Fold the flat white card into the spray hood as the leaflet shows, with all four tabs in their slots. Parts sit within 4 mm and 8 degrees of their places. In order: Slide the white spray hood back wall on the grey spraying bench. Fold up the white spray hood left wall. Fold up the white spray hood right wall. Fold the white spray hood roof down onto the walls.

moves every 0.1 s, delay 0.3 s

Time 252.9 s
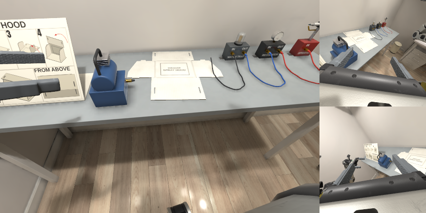C550 R543493310415521549553532578110e608551288 L447541308574534559563496423110e399583238 E484549

hold
B500500498
B500500492
B500500483
B500500474
R501500500 L501500500 B500500465
B500500458
B500500451
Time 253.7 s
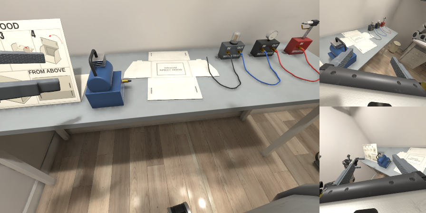C550 R543493310415521549553532578110e608551288 L447541308574534558563496423110e399583238 E484549

B500500444
B500500438
R501500499 B500500432
B500500428
L501500501 B500500424
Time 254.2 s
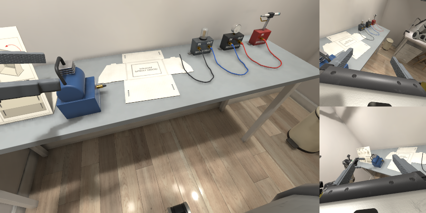C550 R543493310415521549553532578110e608551288 L447541308574534558563496423110e399583238 E484549

B500500421
L500500500 B500500418
B500500417
B500500417
B500500418
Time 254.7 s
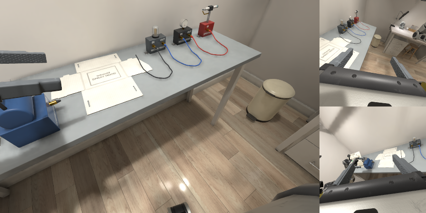C550 R543493310415521549553532578110e608551288 L448541308574534558563496423110e399583238 E484549

B500500420
B500500422
B500500425
B500500429
B500500434
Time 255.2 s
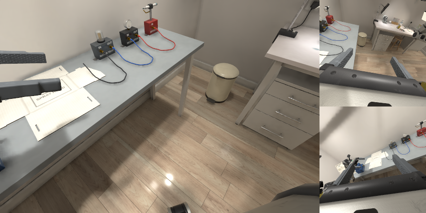C550 R543493310415521549553532578110e608551288 L448541308574534558563496423110e399583238 E484549

B500500440
B500500447
B500500454
R499500501 B500500461
B500500469
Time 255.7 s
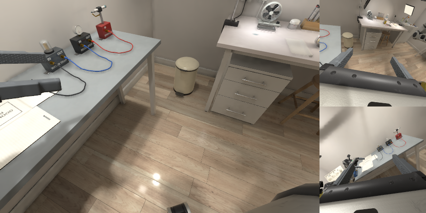C550 R543493310415521549553532578110e608551288 L448541308574534558563496423110e399583238 E484549

L499500499 B500500477
B500500486
R499500500
L499500500 B505500499
B513500500
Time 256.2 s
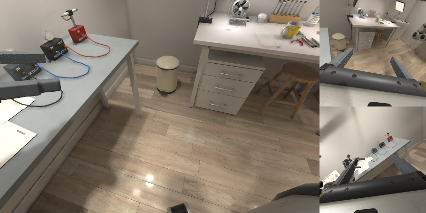C550 R543493310415521549553532578110e608551289 L447541307574534558563496423110e399583238 E484549

B524500500
B533500500
B542500499
B549500499
B556500499
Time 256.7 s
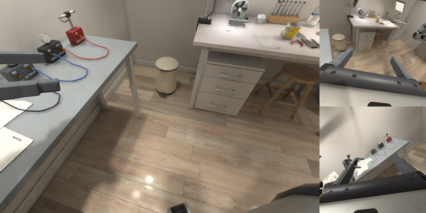C549 R543493310415521549553532578110e608551289 L447541307574534559563496423110e398583238 E484549

B561500500
B565500500
B567500499
B569500499
B569500499
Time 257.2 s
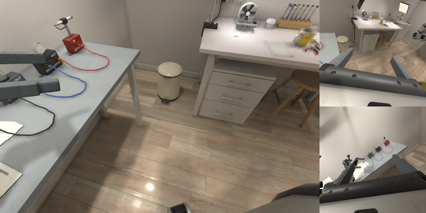C550 R543493310415521549553532578110e608551289 L447541307574534559563496423110e398583238 E484549

B568500500
B565500500
B561500499
B555500499
B548500500
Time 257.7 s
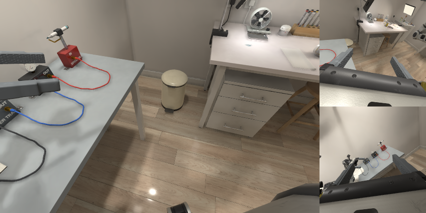C550 R543493310415521549553532578110e608551288 L447541307574534558563496423110e398583238 E484549

B541500500
B533500500
B523500500
B513500500
hold
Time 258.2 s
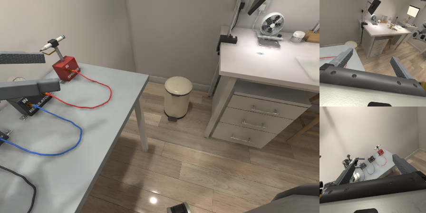C550 R543493310415521549553532578110e609551288 L447541307574534558563496423110e399583237 E484549

B501500505
B500500513
B500500522
B500500529
B500500537
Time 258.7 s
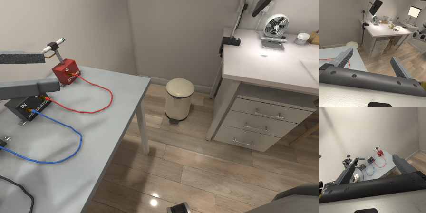C550 R543493310415521549553532578110e608551289 L447541307574534558563496423110e398583238 E484549

R499500501 B501500545
L499500500 B501500552
B500500557
B500500563
L500500499 B500500569
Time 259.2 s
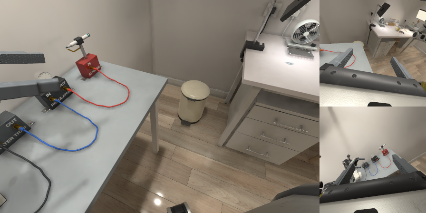C550 R543493311415521549553532578110e608551288 L447541307574534559563496423110e398583238 E484549

B500500573
B500500576
B500500579
R499500500 L500500500 B500500582
B500500583
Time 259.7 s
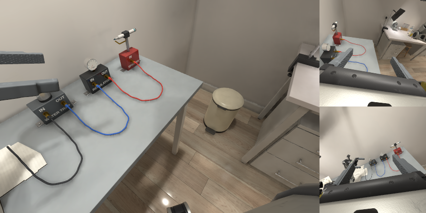C550 R543493311415521549553532578110e608551289 L447541307574534559563496423110e398583238 E484549

B500500584
L500500500 B500500583
B500500582
B500500580
B500500577
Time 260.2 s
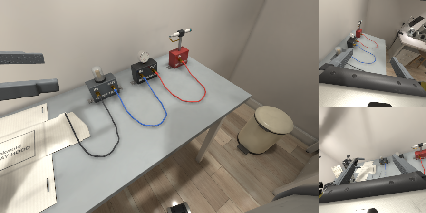C550 R543493311415521549553532578110e608551288 L447541307574534559563496423110e398583237 E484549

B500500573
B500500569
R501500500 B500500564
B500500558
B500500552
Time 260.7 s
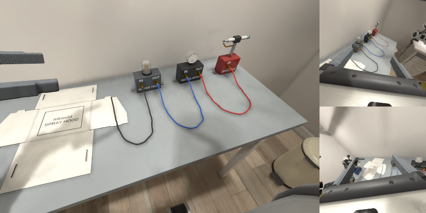C550 R543493311415521549553532578110e609551288 L447541307574534559563496423110e398583237 E484549

L501500500 B500500546
B500500538
R501500499 B500500530
B500500522
L501500501 B500500515
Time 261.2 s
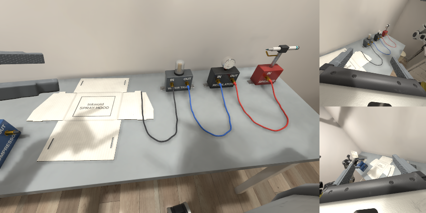C550 R543493311415521549553532578110e609551288 L447541307574534558563496423110e398583237 E484549

hold
hold
hold
hold
hold
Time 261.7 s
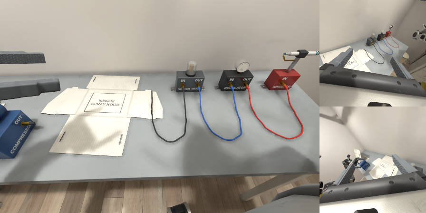C550 R543493310415521549553532578110e608551288 L447541308574534558563496423110e398583238 E484549

E507499
E529496
E562492
E591489
E606487
E600488
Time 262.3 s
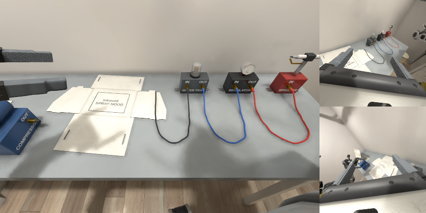C549 R551493305421521558561532572110e614551277 L456541312579534551555496417110e400583248 E490548

E574491
hold
hold
hold
hold
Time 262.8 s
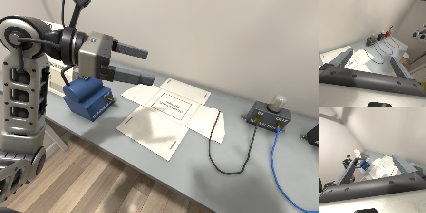C546 R580494273455521587587532538110e624552220 L498542322593534510512496401110e419585289 E517545

hold
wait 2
R497508507498501500500 L500508509499498503500
R493517515496503499497 L500516519497495506500
R489526524494505499500 L499524530495492509500
R487532529492506499495 L498528536494490512500
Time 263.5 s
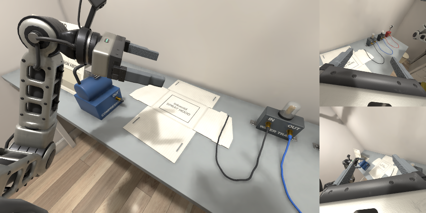C545 R581496273457522588588532535110e624553217 L500544323593536509511496401110e420585291 E518545

R486536531491507498500 L497529538493490513500
R485537532490507498500 L495528537493489513500
R484538532490507499500e504488501 L494527536494489513500e505491512
R484538531490508499496e503490512 L493526535494489513500
R484538531490508498500e500494526 L492525533493489513500
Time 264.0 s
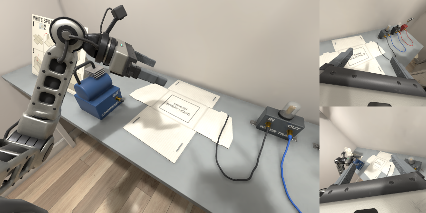C545 R574513288468536587592534520105e624552215 L499558342581556519530489405110e419580296 E518545

R484538531490508498497e495501537 L489524532493489513500
R483539530490508498500e489507544 L488525531494489513500
R483539530490508498500 L488526529494489513500
R482539529489508498500 L487527528494490513500
R482539528489508498496 L486528527494490513500
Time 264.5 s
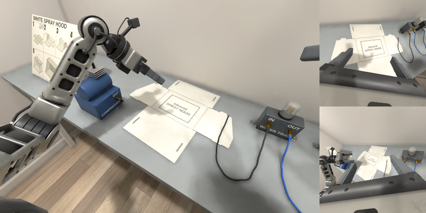C545 R565534305481553583594533500098e622551230 L494572360560576525551487415110e423574302 E518545

R481539527489508498500 L486531525493489513500
R481540526489509498497 L486534523493489513500
R480539526489509498500 L485536522494490513500
R480539525489509498500 L485537520495490512500
R479540524488508498500e473502528 L488532515496492510500
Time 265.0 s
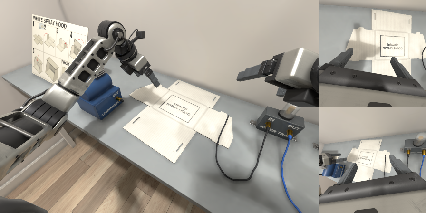C545 R555555320495569572594528479091e610557251 L487588374535591523569492428110e429569308 E518545

R478540523488508498495e475495527 L492524510497494507500
R478539522489509498500e475489527 L496512505498497504500
R478539521489509498500e471494525 L498504502
R477538521488509499500
R476538520488509499495
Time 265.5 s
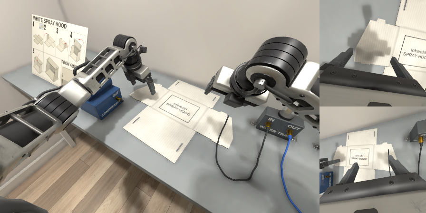C545 R544577333509583555590517459086e596557267 L481603381517597519578498438110e435567311 E518545

R475538518489508498500
R476535517490508498500
R481528513492506499500
R486519509494504500500
R493510504
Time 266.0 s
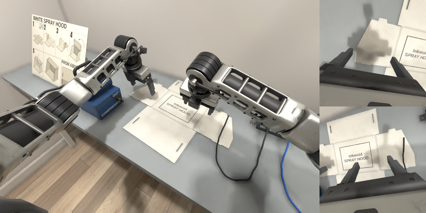C545 R531597343520592533582503443081e574558278 L481603381517597519578499438110e435567311 E518545

R497503502499501501500
hold
R500500500
R500501500
R497506501 L497503499495501503500
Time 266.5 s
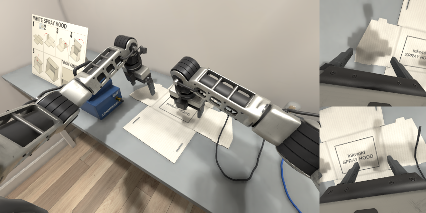C545 R527603346521594527579500439081e566558280 L481603381517597519578499438110e435567311 E518545

R493511501 L495506498490502505500
R493516501501500500500 L494508497488503506500
R496517501 L493508497488503507500
R498516500 L495509497490502506500
R500514500 L497511498493501504500
R500509500 L497514499497501502500
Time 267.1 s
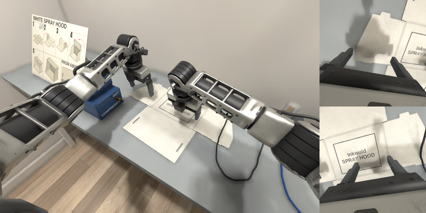C545 R525608346521594528579500439081e564560279 L479606380510599505576495435110e441561315 E518545

L500515500
L503511498
L507504496
L507503495
hold
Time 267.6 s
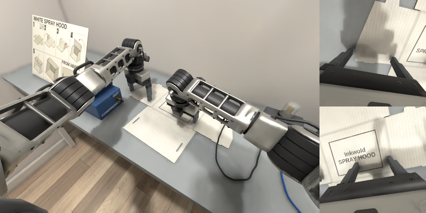C545 R525611347521594528579500439081e563561279 L477612379505600497575494434110e445560316 E518545

L504503498
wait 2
L503501498
L503500497
L504497497499500498500
L504494497501500496500
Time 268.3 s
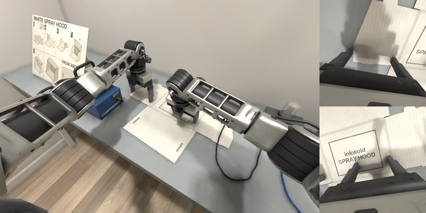C545 R525611347521594528579500439081e564561279 L479612379504600498576496435110e445561315 E518545

L505490498506500492500e483514492
L505487497510499489500e475520487
L507482497512498487500e473520485
L509478496511498485500
L512473494509496484500
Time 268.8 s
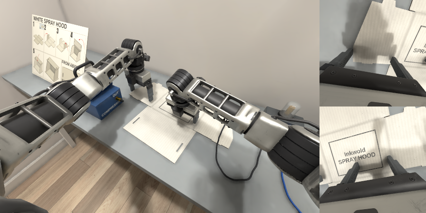C545 R525611346521594528580500439081e564561279 L479609378511599505576495435110e438566312 E518545

L515470492505495484500
L518469490500496487500
L520470488496498489494
L521473487494500493500
L521479487494501497469
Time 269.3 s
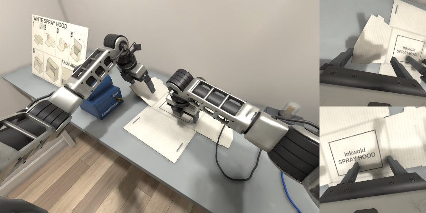C545 R525611347521594528580500439081e564561279 L483594376533591524579487440110e429571307 E518545

L520489489495501501500
L519498492497501505468
L517505496500501510500
L515510498502501513468
L509512502504501514500
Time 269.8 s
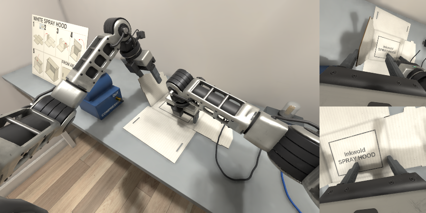C545 R525611347521594528580500439081e564561279 L493584370538591516578478441063e435568311 E518545

L503509505505501512483e504492505
L498503504504500507500e498492504
L500502502
hold
hold
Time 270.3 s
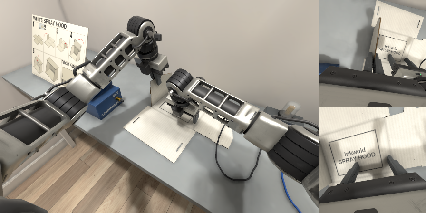C545 R525611347521594528579500439081e564561279 L497586370517596522580500440002e439563314 E518545

hold
R500495500 L500501502
R502485498499499501509 L499500502
R508481494497499503500 L493500506
R513486488495498506518 L486500510500500500500
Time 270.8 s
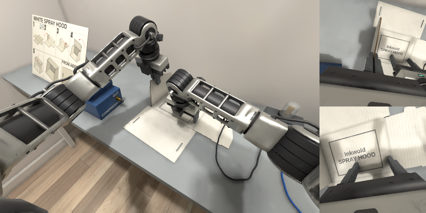C545 R525611346521594528579500439081e564561279 L497586370517596522580500440002e439563314 E518545

R517492485493497508500 L480500515
R518497484492497508509 L478500517
R517499485493498508500 L476500518
R515500486494498507500 L477500517
R509500491496499504500 L480500515
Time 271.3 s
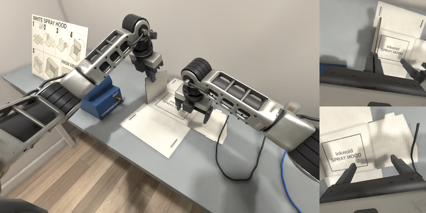C545 R532604340510598519582503442110e575561277 L490586375518596522580499440002e436561314 E518545

L485500512
L491500507
hold
hold
R500509499497499502500 L501502500501500501500
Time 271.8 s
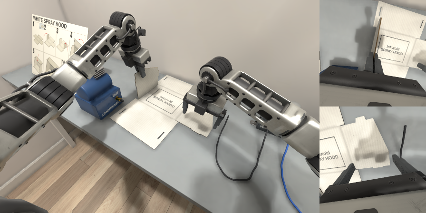C545 R536604336503599514582506443110e580562274 L481586382518596521579499439002e433558315 E518545

R500517498494499505500
R500520498493499505500 L501503500
R499517499495499505500 L501504500
R495511501497499503500 L502504500500500500500
R494504504 L503504499
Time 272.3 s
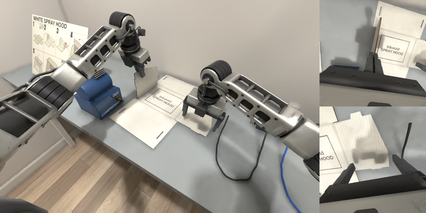C545 R536610336498600507583506444110e579564274 L481586382517596522579500439002e433558315 E518545

R493502505 L503504499
R495502504 L503504499
hold
hold
hold
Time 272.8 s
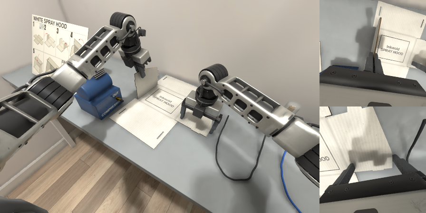C545 R534612336496600503583505444110e576563275 L481586382516596523579501439002e433559315 E518545

hold
R497500502 L502505500
R497497503503499501500
R497494503504499500500
R496488503509500496500
R496484504514501493500
R495480505517501492500
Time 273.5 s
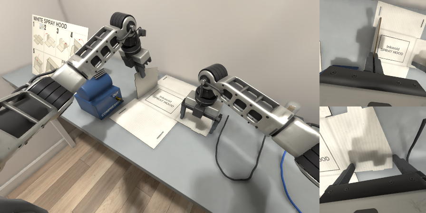C545 R534611336497600504583505444110e577563275 L481586382516596523579501439002e433559315 E518545

R494477507517502492500
R492473509517504495500
R490469512517505499500
R487467514514504503500e500485507
R484468515510502505494e498483508 L502505500
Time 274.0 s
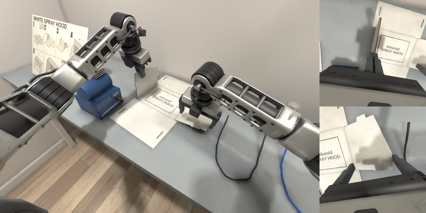C545 R533602338512595528581507442110e579561275 L481586382516596523579501439002e433559315 E518545

R481473516505500507500
R480478517502499507471 L501504501
R483488517498499504500 L501503501
R486497516495499501468 L501503501
R490505515491499497500 L501502501
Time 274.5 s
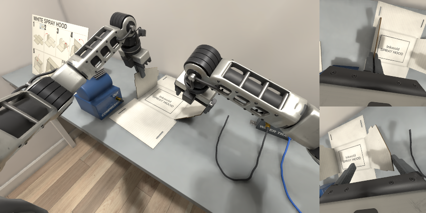C545 R526586345508590543577522440090e576554279 L481586382516596523579501439002e433559315 E518545

R495509514488499494468 L501502501
R500512509488499492500
R503506503490499492483
R503502500495500495500
R502501500
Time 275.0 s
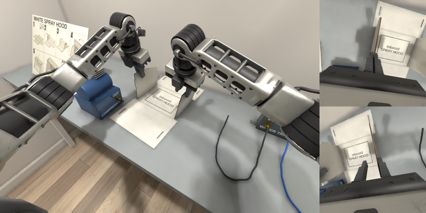C545 R520586352511595529579509439017e561547284 L481586382517596522580500439002e433558315 E518545

hold
R502501500
hold
hold
R501501501499500499500 L501501501
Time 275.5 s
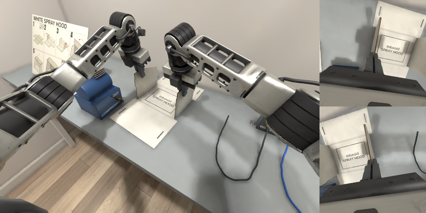C545 R521587352516596523579501439002e558545285 L481586382517596522580500439002e433558315 E518545

R502500500 L502500500500500500500
R509500494 L509500495
R517500487 L517500488
R525500482 L525500482e509510497
R528501479 L528501478
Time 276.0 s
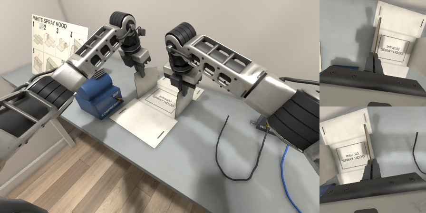C545 R523587351516596523580501440002e560546285 L482586381517596522580500440002e434558314 E518545

R530501478 L530500477500500500500
R529500478e537499488 L529500478
R525500480 L525500481
R520500485 L520500485
R511500492 L510500492e502498501
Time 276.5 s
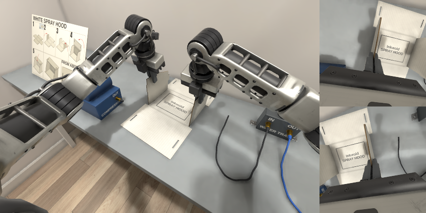C545 R537587340517596523580501440002e579549279 L497586370517596522580500440002e439563314 E518545

L503500497
hold
hold
R497497496504500497506e503494500 L497497496505500497506
R494495491509500493500e504489501 L494495492510500493500
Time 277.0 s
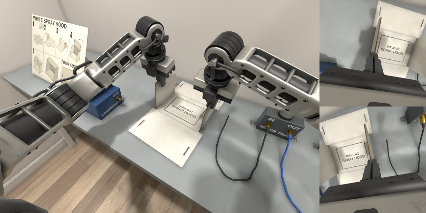C545 R542587336517596523580500440002e586549276 L502586366517596522580500440002e441563314 E518545

R491494488513500490500e503485502 L491494488513500490500
R490496487514500489500e500482504 L489496487514500489500
R489497486515500489500e496480506 L489497486515500489500
R489499485514500489500e490480508 L489499485515500489500
R488501484512500490500e485483509 L489501484513500491500
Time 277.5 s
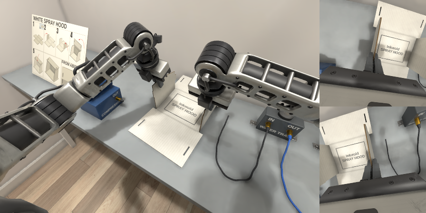C545 R539585331529588539580501440003e587543277 L499584361529588538580500440003e428570307 E518545

R488503483509500492500e483484509 L488503483509500493500
R486506482505500496500e483486508 L486505482505500496500
R485510480e483490507 L484509479
R483516477497500502500e483492506 L483516477497500502500e479499482
R482521476495501503500e483493506 L483521477495500504500
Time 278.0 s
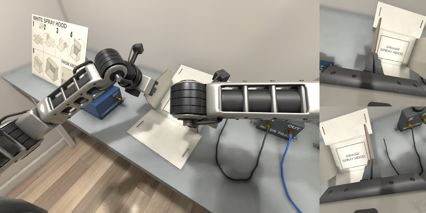C545 R532584323541572556580501440003e580534281 L492584353542572555580500440003e411576294 E518545

R483525477494501504500e482493506 L483526478494500505500
R484528480494500504500e485501504 L484529480494500505500
R487529483495500504500 L486532483494500504500
R489529486496501503500 L488532485495500503500
R491526489 L491529488
